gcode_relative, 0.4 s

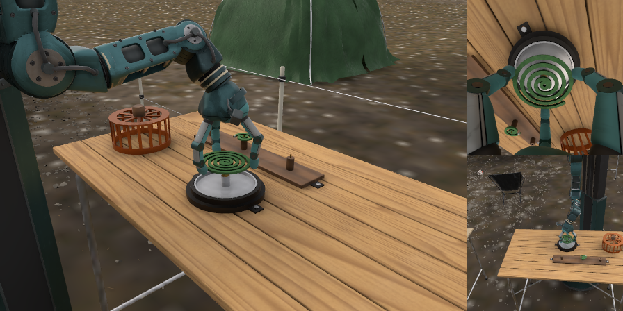R 305 192 75, -1 0 -100, -100 6 1, 100, tips 0 -63 153, 49 28 152, -48 27 153. Base. Camera 453 -519 411, -16 90 -41, 98 17 0

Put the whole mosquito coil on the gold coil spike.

G91 G1 X-0.1 Y0.1 Z-9.3 A0.0 B0.0 C0.0 S84.8
M100 (middle) -0.1 0.0 0.9
